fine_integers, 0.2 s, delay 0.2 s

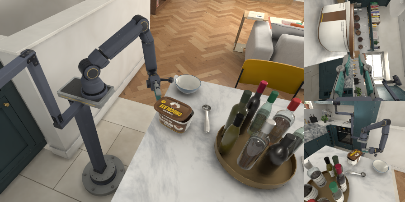R 434 80 91, 49 -87 2, -3 1 100, 21. Camera 657 -636 746, -25 69 -68, 94 35 2
43368,8042,9145,15170,3752,4183,2132

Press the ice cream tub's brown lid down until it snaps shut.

41839,5993,10506,15335,3957,3997,2132
